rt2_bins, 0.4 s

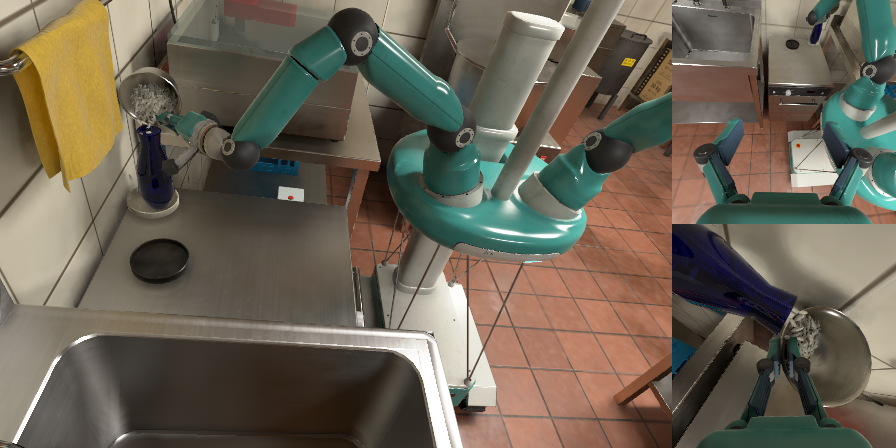R 71 -823 224, -64 -75 -17, 27 -43 86, 7. L 452 79 424, -11 -84 -54, -99 8 8, 96. Camera 898 -574 710, -74 15 -66, 4 98 17

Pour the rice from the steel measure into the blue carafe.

0 128 128 128 126 131 128 255 128 128 128 128 128 128 0
